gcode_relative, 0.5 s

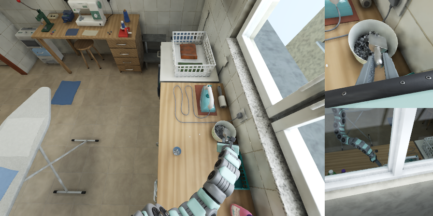R 663 -226 133, 68 -6 -73, 30 -89 34, 21. Base. Camera 274 34 974, 39 24 -89, 53 -85 0

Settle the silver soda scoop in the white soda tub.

G91 G1 X-4.9 Y-2.1 Z8.2 A-0.6 B-7.1 C0.2 S0.4
